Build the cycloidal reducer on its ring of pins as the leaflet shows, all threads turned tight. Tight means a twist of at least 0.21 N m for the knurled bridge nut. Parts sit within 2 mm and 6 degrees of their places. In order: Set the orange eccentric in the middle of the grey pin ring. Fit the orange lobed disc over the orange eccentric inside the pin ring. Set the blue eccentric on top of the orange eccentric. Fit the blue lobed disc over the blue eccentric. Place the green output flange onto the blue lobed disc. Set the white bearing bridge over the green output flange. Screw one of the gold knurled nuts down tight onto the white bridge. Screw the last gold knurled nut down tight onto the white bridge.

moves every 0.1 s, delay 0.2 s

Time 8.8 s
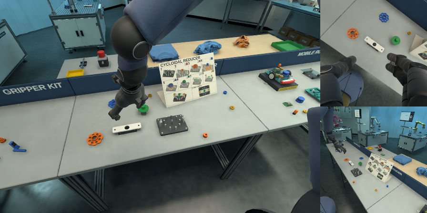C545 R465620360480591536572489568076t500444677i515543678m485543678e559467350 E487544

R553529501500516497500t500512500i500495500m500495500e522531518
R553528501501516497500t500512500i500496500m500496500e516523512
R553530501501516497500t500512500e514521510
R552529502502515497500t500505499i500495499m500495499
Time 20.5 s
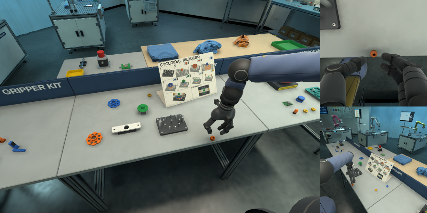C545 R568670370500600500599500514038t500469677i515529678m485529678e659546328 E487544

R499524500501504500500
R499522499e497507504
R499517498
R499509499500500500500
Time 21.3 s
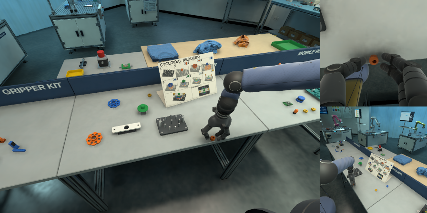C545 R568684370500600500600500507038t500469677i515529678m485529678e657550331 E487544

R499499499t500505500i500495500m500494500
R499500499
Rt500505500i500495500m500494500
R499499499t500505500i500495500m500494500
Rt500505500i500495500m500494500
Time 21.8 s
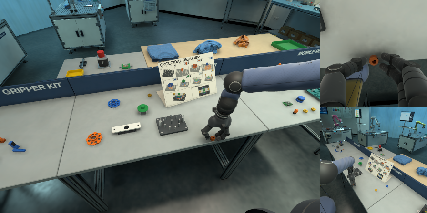C545 R568684370500600500600500507031t500473677i515526678m485525678e657550331 E487544

Rt500505500i500495500m500494500
Rt500505500i500495500m500494500
Rt500500499i500495500m500499499
Rt500499500i500495500
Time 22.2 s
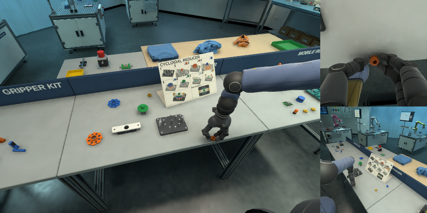C545 R568684370500600500600500507020t500478677i515521678m485519679e657550332 E487544

Ri500499500
Rt500506499i500499499m500495499
Rt500510497i500497498m500493498
Rt500507498i500498499m500495499
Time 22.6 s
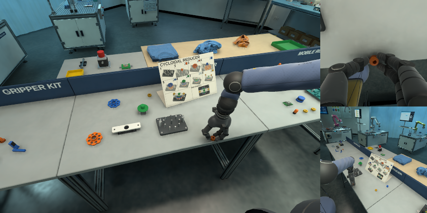C545 R568684370500600500600500507018t500477677i515517678m485519678e657550332 E487544

R499497499t500506498i500497499m500494499
R499488499t500506498i500496499
R499477499t500507498m500493498
R499466499i500495498
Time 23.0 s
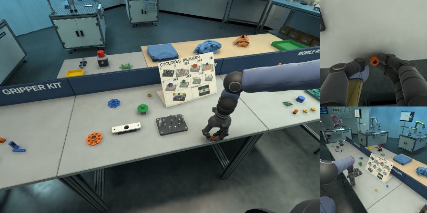C545 R568684370500600500600500507016t500479677i515518678m485518678e657550331 E487544

R497459499500503500500
R487457504500515500500t500508497m500492497e498483501
R476461510499527500500t500509497i500494498e484481516
R467473515499535500500t500510496m500491497e475485526
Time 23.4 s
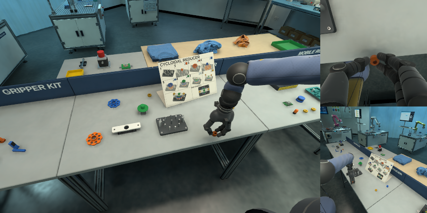C545 R568672370499600500600501505015t500480677i515517678m485518679e659547328 E487544

R464487516499539500500e472491529
R465496515500540500500
R465496515500541500500
R465496514500541500500
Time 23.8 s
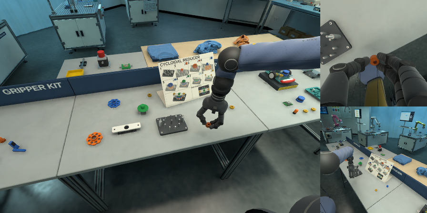C545 R556660376500600500591500459015t500480676i515517678m485518679e650539338 E487544

R465497514500541501500e472499524
R464497515500541501500e472498523
R464496516500541500500e471500523
R465498515500540500500e469501522
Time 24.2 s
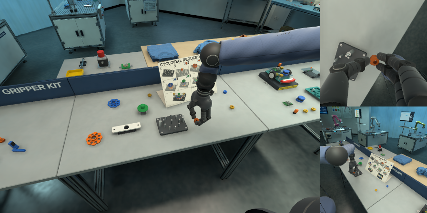C545 R542660382500600500551500414015t500480676i515517678m485518679e637539349 E487544

R464500515501539500500e467492521
R464504515501535501500e465493520
R466511514500529501500e467502519
R473518511500518500500e473513517
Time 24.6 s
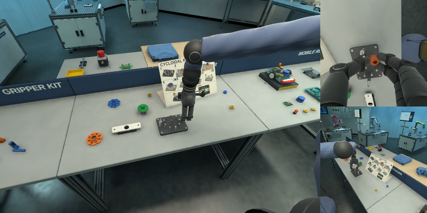C545 R527660390500600500494500400015t500480676i515517678m485518679e622537360 E487544

R481520508e482514512
R488516504
R493509502501500501500
hold
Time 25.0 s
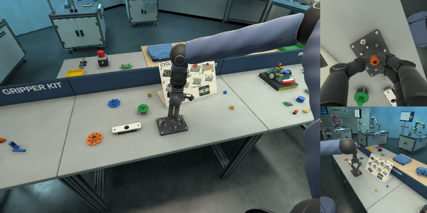C545 R516667395501600499467500406015t500480676i515517678m485518679e610539367 E487544

R499500499
R499499498500500500500
hold
hold
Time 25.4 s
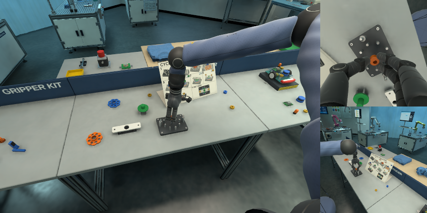C545 R514669396500600500467500406015t500480676i515517678m485518679e609540368 E487544

R499499500500501500500
R499499500500502500500
R499501499
R499503499
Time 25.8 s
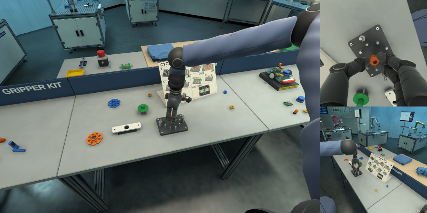C545 R514670396500600500466500406015t500480676i515517678m485518679e609541368 E487544

R499504499
R499504499
R499504498
R499504498
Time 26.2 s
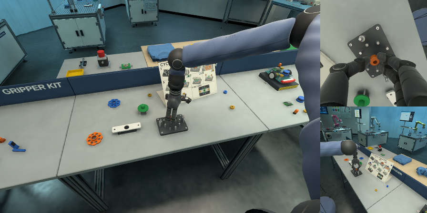C545 R514671396500600500465500406015t500480676i515517678m485518679e608542368 E487544

R499504498
R499504499
R500505499
R500504499
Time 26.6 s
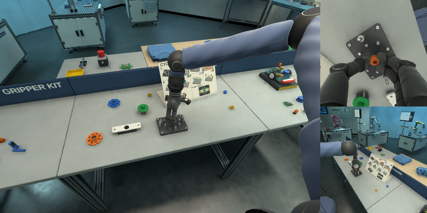C545 R513674396500600500465500406015t500480676i515517678m485518679e608543369 E487544

R500504499
R500504499
R500504499
R499504499
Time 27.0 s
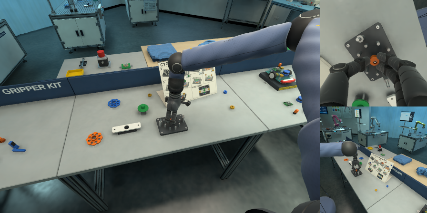C545 R513676396500600500465500406015t500480676i515517678m485518679e608545369 E487544

R499504499
R500504499
R500504499
R499505498
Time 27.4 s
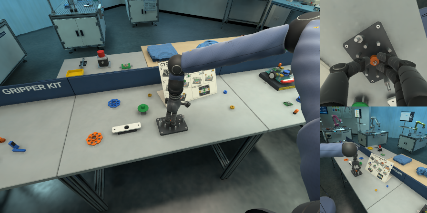C545 R513678396500600500465500406015t500480676i515517678m485518679e607546369 E487544

R499505498
R499504499
hold
hold
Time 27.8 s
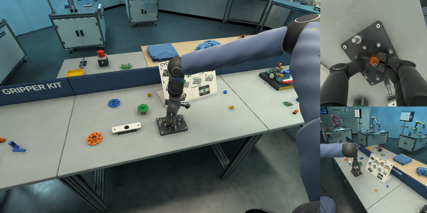C545 R513681396500600500465500406015t500480676i515517678m485518679e607548370 E487544

R499499499
hold
hold
hold
Rt500508497m500492497
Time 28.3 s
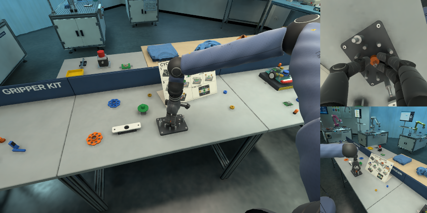C545 R513681396500600500465500406015t500480676i515517678m485518678e607548370 E487544

R500500498t500503499i500498499m500497499
R500501498t500499500i500501500m500501500
Rt500498500i500502500m500502500
Rt500497500i500504500m500503500
Rt500497500i500504500m500503500
hold
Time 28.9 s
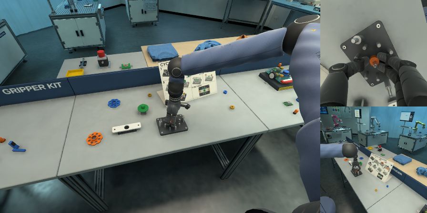C545 R514681396500600500465500406018t500478676i515518677m485519679e607548370 E487544

Rt500497500
Rt500497500i500502500
Rt500496500
Rt500496501m500501500
hold
R500499499i500499500
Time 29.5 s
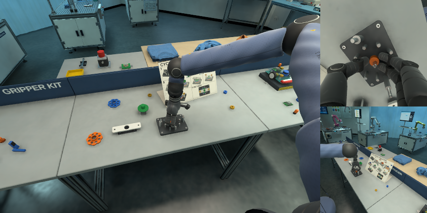C545 R513682396500600500465500406023t500477676i515523677m485522678e607548370 E487544

R500498499
R500496499t500496501
R500488499
R500478499t500497501
R500467499t500499501m500501500
R499460499t500502500i500501500e506478495
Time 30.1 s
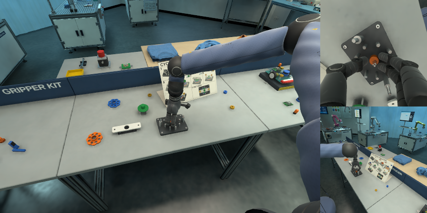C545 R514679396500600500465500406026t500473676i515522677m485522678e607548369 E487544

R498458499t500503500
R499464499i500501501
R499477499
hold
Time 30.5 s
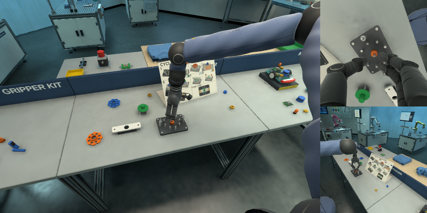C545 R514663396500600500465500406025t500475677i515522677m485523679e610539367 E487544

R500498499
hold
hold
Rt500493502i500507502m500507502
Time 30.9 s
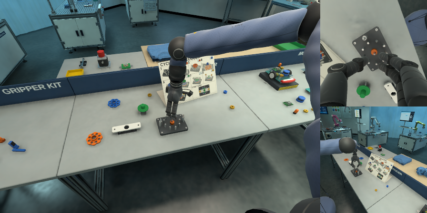C545 R514659396500600500465500406025t500476677i515523678m485523679e610536366 E487544

Rt500478505i500525505m500525505
Rt500451505i500550504m500549504
Rt500443499i500555499m500554499
Rt500454494m500540495
Rt500478494i500524494m500525494
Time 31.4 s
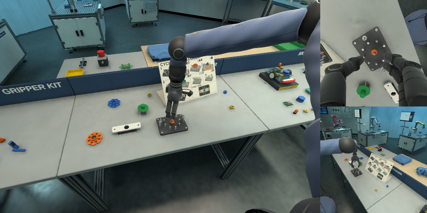C545 R514659396500600500465500406069t500454682i515546684m485546684e610536366 E487544

Rt500490496
Rt500495498
Rt500496499
R499498499t500503500i500498500m500498500
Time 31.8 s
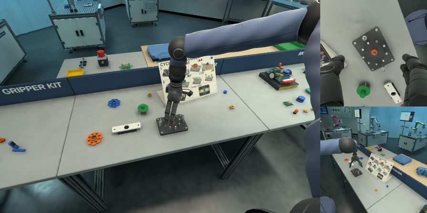C545 R514659396500600500465500406152t500410677i515588679m485589679e610536366 E487544

R496492498502498500500t500514501i500489500m500489500
R493485496504496501500i500488500m500488500
R486485492508489503500t500511499i500489499m500490499
R478490489513482505500t500507499i500490499m500490499
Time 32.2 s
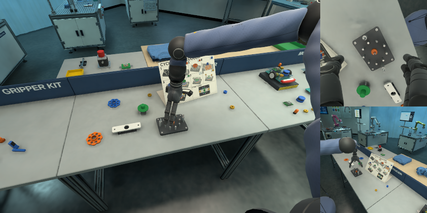C545 R513658396500600501466501406151t500412677i515586679m485586679e610535366 E487544

R470496485518476506500t500506500i500489500m500489500e506501497
R464498483522472505500t500505500i500488500m500488500
R462499482525471503500t500506500i500488500m500488500
R461500482527471502500t500507500i500488500m500488500
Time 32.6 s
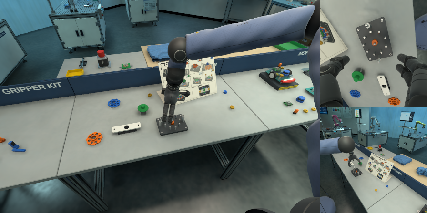C545 R504654393491598517489516402124t500425677i515571678m485572678e612533365 E487544

R460501482529471500500t500508500i500488500m500488500e487518509
R460501481530472497500t500508500i500488500m500488500
R458503481529473494500t500509500i500488497m500488498
R456505481526473491500t500509500i500488492m500488493
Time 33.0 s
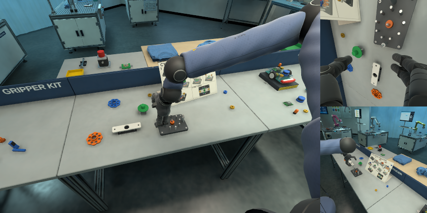C545 R488654387476585546528551419102t500433677i515557678m485557678e606538369 E487544

R454509481523472488500t500510500i500488487m500488488e471528512
R453511480521472486500t500510500i500488485m500487484e470523511
R451513480518472484500t500510498i500489489m500489488
R450515480517471482500t500512491i500497495m500496494
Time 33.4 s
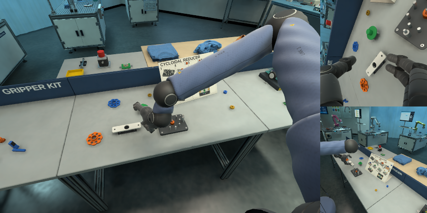C545 R470656380463569563562569461075t500443677i515540671m485541672e591547376 E487544

R450515481516472483500t500512486i500498499m500498499e465508507
R451515480516472483500t500512485i500498500m500497500e457498508
R450515480517471483500t500510490e450490507
R449515480518471483500t500505499m500499499e445487503
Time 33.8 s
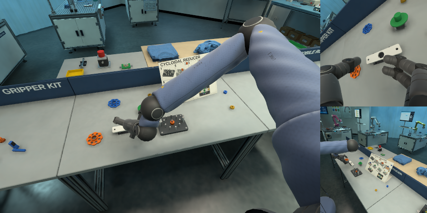C545 R449663373453563562584554508051t500459669i515532660m485532660e573552381 E487544

R453513483518474485500t500498504i500497499m500497499e457501502
R457513484517476487500t500497501i500499500m500499500e473517502
R465511486514480489500t500501497e476513501
R472508489512484492500e469496498
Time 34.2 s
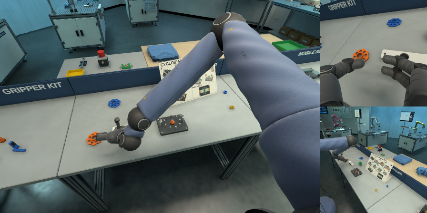C545 R429669365445560557581525552040t500466662i515529660m485529660e550550383 E487544

R477506491509488494500t500503497
R484504494506492496500t500502499
R491501496504496498500t500502500
Rt500502500
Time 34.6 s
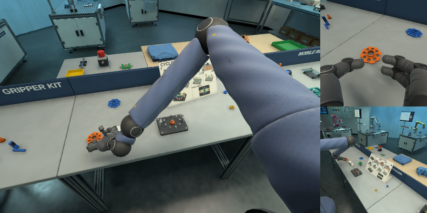C545 R417673360439558554568504573039t500467659i515529660m485529660e538552382 E487544

R499499499500499500500
hold
hold
R499500498
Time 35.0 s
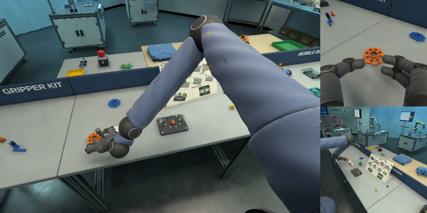C545 R415674360438557553565500576037t500469659i515529660m485529660e534550382 E487544

hold
hold
R499501498
hold
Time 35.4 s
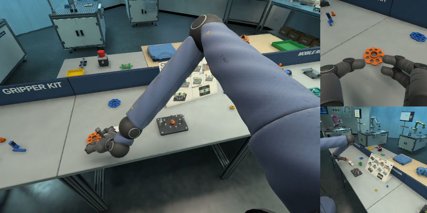C545 R415674360438558553565500576037t500469659i515529660m485529660e534550382 E487544

hold
hold
R496499500498499495500e497494499
R493499503496497489500e493490499
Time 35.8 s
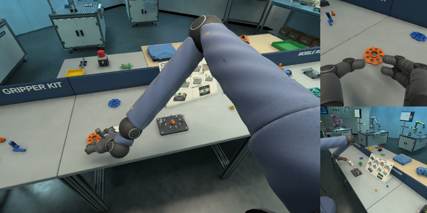C545 R414675360438558553565500576037t500469659i515529660m485529660e534551382 E487544

R490498507494494483500e487479497
R489498509491492477500e477469494
R487497512489490473500e476477494
R485498513487489471500e480496496
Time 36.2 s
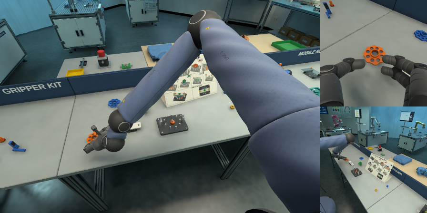C545 R412675361444568547561496579037t500469659i515529660m485529660e530546381 E487544

R485499514485488471500e472498494
R485501513484487472500
R484505512484486474500
R484511511484486477500
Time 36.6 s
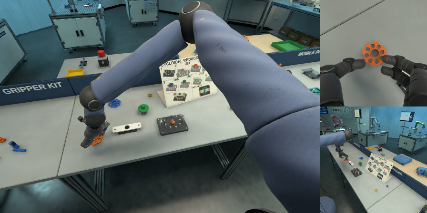C545 R408676366470592525544490589037t500469659i515529660m485529660e521541379 E487544

R488517507488490484500
R494520502495496492500
R500517500
R501510499
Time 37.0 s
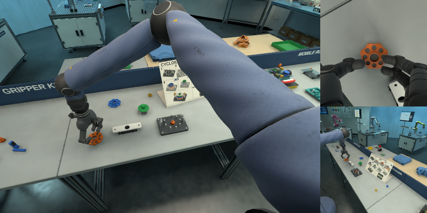C545 R403681370498600501525500597037t500469659i515529660m485529660e500541372 E487544

R500504499
hold
hold
hold
